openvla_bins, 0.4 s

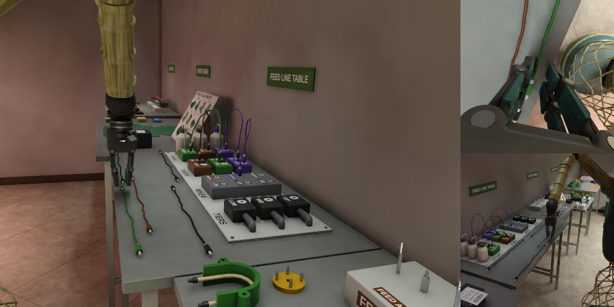R -319 73 1116, -5 98 22, -93 3 -36, 20. Camera 378, 4 -97 -22

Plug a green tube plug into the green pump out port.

125 138 142 128 132 129 46
